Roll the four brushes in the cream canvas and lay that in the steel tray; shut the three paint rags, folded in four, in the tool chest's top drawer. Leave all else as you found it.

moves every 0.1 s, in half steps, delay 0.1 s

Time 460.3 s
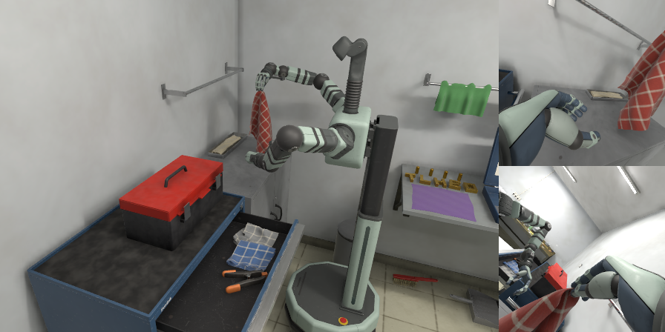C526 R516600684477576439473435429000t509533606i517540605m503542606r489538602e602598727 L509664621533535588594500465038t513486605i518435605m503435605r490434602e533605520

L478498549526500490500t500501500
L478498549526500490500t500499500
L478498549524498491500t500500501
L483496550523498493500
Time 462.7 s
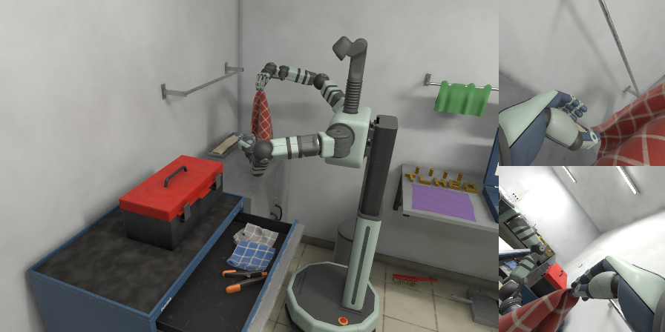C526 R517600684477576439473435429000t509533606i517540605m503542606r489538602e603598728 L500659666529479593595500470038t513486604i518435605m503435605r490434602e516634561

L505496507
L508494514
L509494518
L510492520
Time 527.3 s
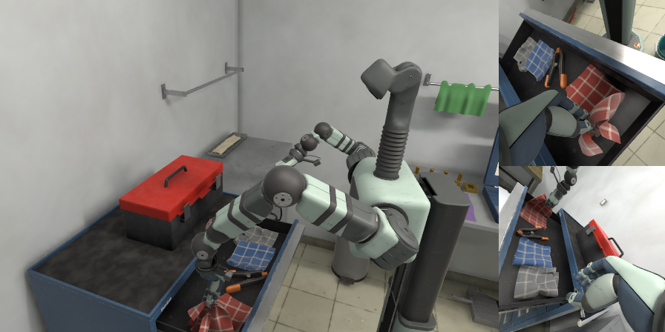C526 R533664549481598491412479458022t513522604i518557605m503556605r489557603e620643583 L474693424479587455463450421000t511468605i517457606m504458606r490462602e520588408

L504500499498500500500e490520469
L507504503494500503500e493514495
L508506509489500506500e495506519
L511512514485500507500e497504537
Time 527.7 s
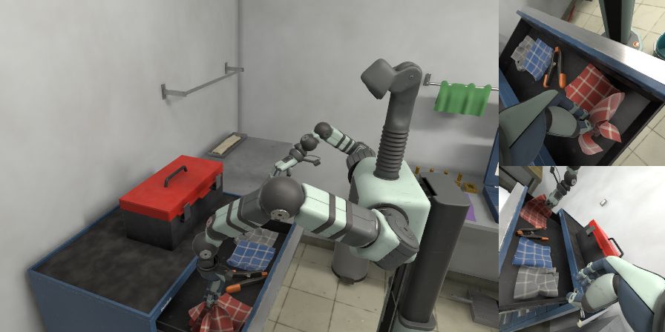C526 R533664548481598491412479458022t513522604i518557605m503556605r489557603e620643583 L475693424478585453464448423000t511468605i517457606m504458606r490462602e518591402

L511514518483500507500
L511516518481500509500
L511516518481500509500
L513518518481500509500
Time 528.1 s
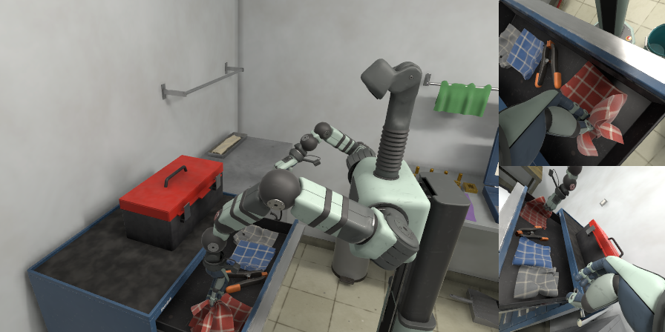C526 R533664549481598491412479458022t513522604i518557605m503556605r489557603e620643583 L477696428473577442467436430000t511468605i517457606m504458606r490462602e518592411

L513520518483500509500
L513522518483500509500
L512524520483500509500
L512526520481500509500
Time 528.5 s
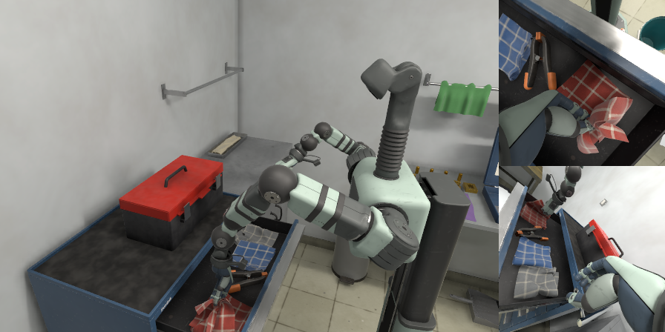C526 R533664549481598491412479458022t513522604i518557605m503556605r489557603e620643583 L479701432468567432472425440000t511468605i517457606m504458606r490462602e518595422

L511526518483500509500
L511520514487500506500
L508512509492500503500
L504504501496500503500
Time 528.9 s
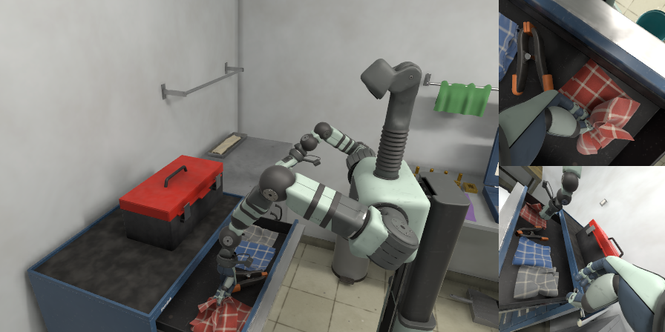C526 R533664549481598491412479458022t513522604i518557605m503556605r489557603e620643583 L481705436465557425476418449000t511468605i517457606m504458606r490462602e519601433

hold
hold
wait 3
L502500498t504475490i499515494m500508496
Lt503486494i500505497m500500497r499493501
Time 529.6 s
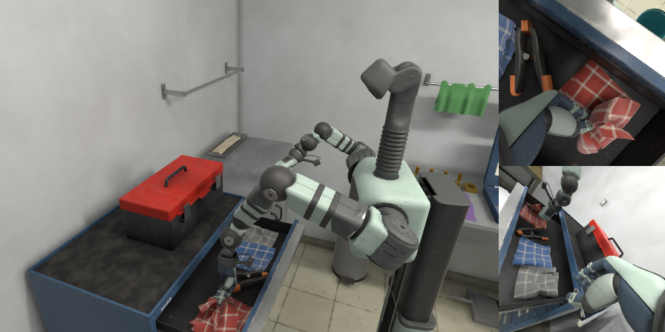C526 R533664549481598491412479458022t513522604i518557605m503556605r489557603e620643583 L481706436465556425477417449000t511468605i517457606m504458606r490462602e519601435

Lt502503498i501491500m500490499r499484501
Lt502512499i500484500m501486500r500483500
Lt501515500i500483500m500486500
Li500489500m500490500r501492499
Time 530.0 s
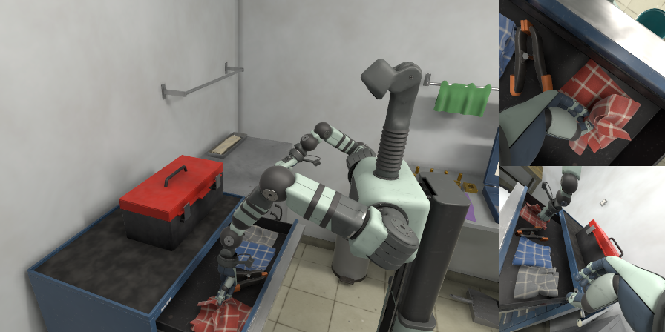C526 R533664549481598491412479458022t513522604i518557605m503556605r489557603e620643583 L481706436465556425477417449007t512470604i518450606m503450605r489449603e519601435

Lt500505500i500496499r500495500
Lm500498500
Li500501500
Lr500499500
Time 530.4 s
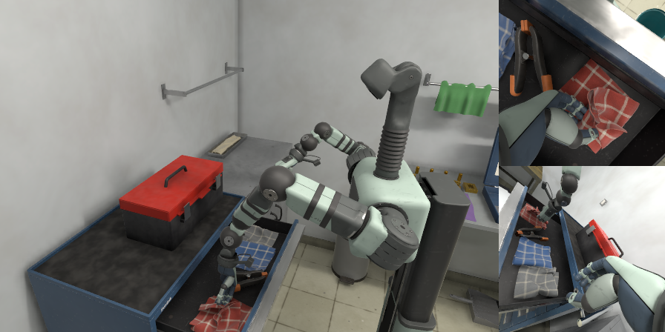C526 R533664549481598491412479458022t513522604i518557605m503556605r489557603e620643583 L481706436465556425477417449028t513481604i518440605m503440605r489440602e519601435

hold
hold
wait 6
L501498496
hold
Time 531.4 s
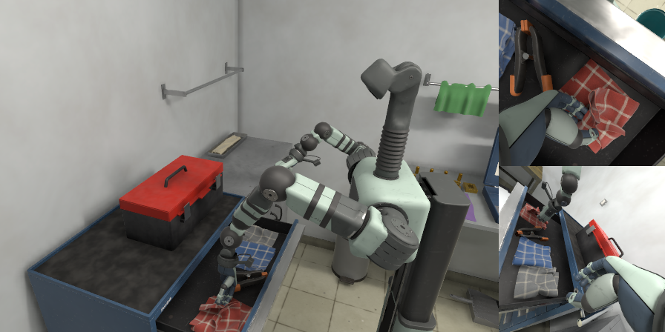C526 R533664549481598491412479458022t513522604i518557605m503556605r489557603e620643583 L481706436465556425477417449028t513481604i518441605m503440605r489440602e519601435

hold
hold
L502500498
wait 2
L503498504
L506498509
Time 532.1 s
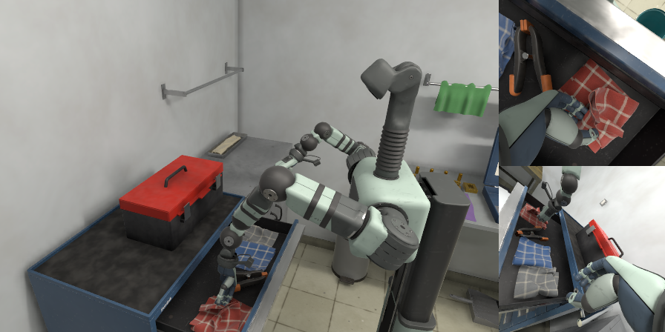C526 R533664549481598491412479458022t513522604i518557605m503556605r489557603e620643583 L481706436465556425477417449028t513481604i518441605m503440605r489440602e519601435

L511496516
L514496522
L514496524
L514494524
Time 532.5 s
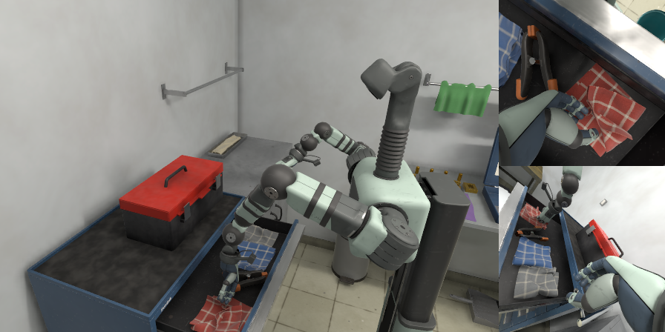C526 R533664549481598491412479458022t513522604i518557605m503556605r489557603e620643583 L483705441465556425477417449028t513481604i518441605m503440605r489440602e520601438

L512494522502500500500
L512492522504500497500
L512492522
L514490522504500499500
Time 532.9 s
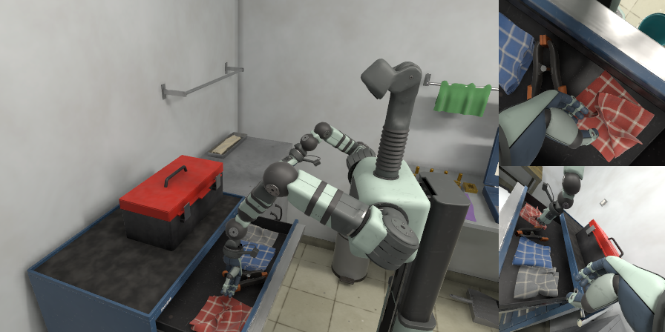C526 R533664549481598491412479458022t513522604i518557605m503556605r489557603e620643583 L485704446465557426476418448028t513481604i518441605m503440605r489440602e521601439

L511492518
L508494513502500500500
L505496507
hold
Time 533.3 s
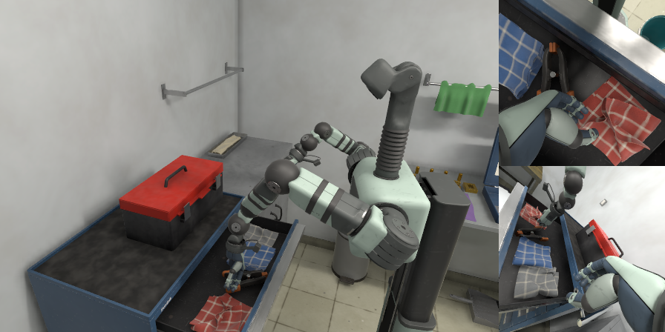C526 R533664549481598491412479458022t513522604i518557605m503556605r489557603e620643583 L487703450466559427475419447028t513481604i518441605m503440605r489440602e522600441

hold
hold
L501496494504494499500t500503500i500496500m500497500r500497500
L498492490509488496500m500496500r500496500
L498486486515480495500t500503500
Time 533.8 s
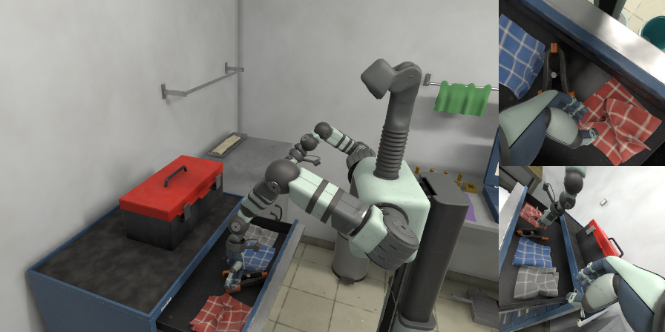C526 R533664549481598491412479458022t513522604i518557605m503556605r489557603e620643583 L487703450467559427476420446029t513482604i518440605m503440605r489439602e522599440

L495484485518476497500
L495482483520474496500e482492442
L497482484519472494500
L495482483519472495500
